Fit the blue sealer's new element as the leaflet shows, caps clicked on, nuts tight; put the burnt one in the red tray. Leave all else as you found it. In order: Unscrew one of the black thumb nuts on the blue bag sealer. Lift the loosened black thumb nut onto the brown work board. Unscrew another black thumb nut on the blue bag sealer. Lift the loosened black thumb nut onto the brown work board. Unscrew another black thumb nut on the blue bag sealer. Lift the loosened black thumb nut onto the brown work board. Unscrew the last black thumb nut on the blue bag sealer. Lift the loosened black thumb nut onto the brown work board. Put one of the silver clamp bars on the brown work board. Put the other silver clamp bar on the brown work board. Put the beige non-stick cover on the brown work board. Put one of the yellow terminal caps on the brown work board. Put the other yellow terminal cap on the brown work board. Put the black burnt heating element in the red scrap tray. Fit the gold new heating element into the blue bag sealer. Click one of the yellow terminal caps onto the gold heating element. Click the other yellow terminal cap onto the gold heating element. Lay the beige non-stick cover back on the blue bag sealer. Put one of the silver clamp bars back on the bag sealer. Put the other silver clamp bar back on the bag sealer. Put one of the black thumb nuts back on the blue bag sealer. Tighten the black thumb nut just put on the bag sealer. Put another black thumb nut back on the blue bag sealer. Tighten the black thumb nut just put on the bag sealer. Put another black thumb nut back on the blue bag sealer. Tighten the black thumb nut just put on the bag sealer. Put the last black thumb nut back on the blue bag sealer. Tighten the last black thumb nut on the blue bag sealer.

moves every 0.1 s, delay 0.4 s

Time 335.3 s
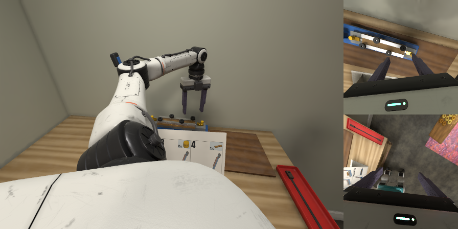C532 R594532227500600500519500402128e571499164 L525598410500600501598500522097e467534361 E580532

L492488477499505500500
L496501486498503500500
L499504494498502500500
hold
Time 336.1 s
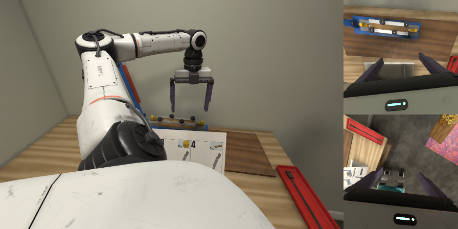C532 R594532227500600500519500402128e570499164 L518585390500600500600500507128e453521353 E580532

hold
hold
hold
hold
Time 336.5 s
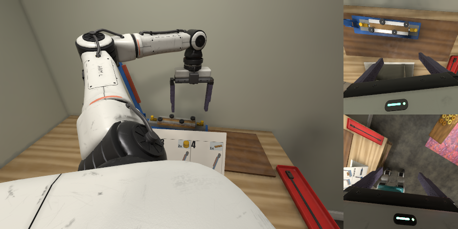C532 R594532227500600500519500402128e570499164 L518585390500600500600500507128e453521353 E580532

hold
hold
hold
hold
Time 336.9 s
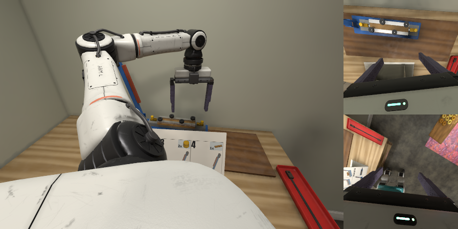C532 R594532227500600500519500402128e571499164 L518585390500600500600500507128e453521353 E580532

done
